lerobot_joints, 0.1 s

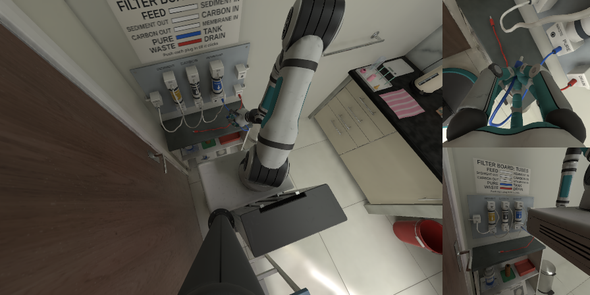R joints 31 40 140 -68 -44 115, 453 -51 219, 56 41 -72, 29 -91 -29, 7, tips 0 -11 145, 10 -3 145, 6 8 145, -5 12 146, -13 -5 145. Torso joints 893. Base. Camera -5 168 1013, 34 -11 -93, -31 -95 0
{"j1.pos": 31.4, "j2.pos": 40.0, "j3.pos": 140.0, "j4.pos": -67.8, "j5.pos": -43.7, "j6.pos": 114.9, "grip.pos": 4, "thumb_x.pos": 0.0, "thumb_y.pos": -10.5, "thumb_z.pos": 145.2, "index_x.pos": 10.3, "index_y.pos": -3.4, "index_z.pos": 145.2, "middle_x.pos": 6.4, "middle_y.pos": 8.3, "middle_z.pos": 145.4, "ring_x.pos": -5.4, "ring_y.pos": 11.9, "ring_z.pos": 146.3, "little_x.pos": -12.6, "little_y.pos": -5.0, "little_z.pos": 145.2, "t1.pos": 893.2, "forward.pos": 0.0, "left.pos": 0.0, "turn_left.pos": 0.0}

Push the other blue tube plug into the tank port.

{"j1.pos": 32.1, "j2.pos": 34.7, "j3.pos": 138.9, "j4.pos": -67.7, "j5.pos": -41.3, "j6.pos": 122.1, "grip.pos": 0, "thumb_x.pos": 0.0, "thumb_y.pos": -7.4, "thumb_z.pos": 143.4, "index_x.pos": 5.1, "index_y.pos": -1.4, "index_z.pos": 142.3, "middle_x.pos": 2.6, "middle_y.pos": 4.1, "middle_z.pos": 142.4, "ring_x.pos": -3.2, "ring_y.pos": 4.2, "ring_z.pos": 142.2, "little_x.pos": -7.1, "little_y.pos": -2.5, "little_z.pos": 142.2, "t1.pos": 893.2, "forward.pos": -0.1, "left.pos": 0.0, "turn_left.pos": 0.0}
